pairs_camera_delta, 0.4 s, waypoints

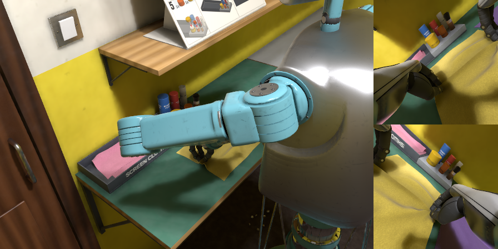R 187 17 1284, 4 82 57, -74 -36 57, 0, tips 14 43 122, 20 56 125, 4 56 123. L 57 113 1177, 9 75 65, 74 39 -55, 0, tips 17 -41 123, 21 -55 125, 4 -55 124. Base. Camera 813, -9 -80 -60

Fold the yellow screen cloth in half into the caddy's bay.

R: position x=-2 y=-13 z=-11 thumb thumb_x=+4 thumb_y=+17 thumb_z=-7 index index_x=-1 index_y=-14 index_z=-6 middle middle_x=+0 middle_y=-4 middle_z=-2 | L: position x=-1 y=-14 z=-11 rotation rx=-0.9 ry=+0.5 rz=-0.6 thumb thumb_x=+1 thumb_y=-18 thumb_z=-8 index index_x=-2 index_y=+15 index_z=-6 middle middle_x=+0 middle_y=+6 middle_z=-3 | base forward=+0 left=+0 turn_left=+0.0
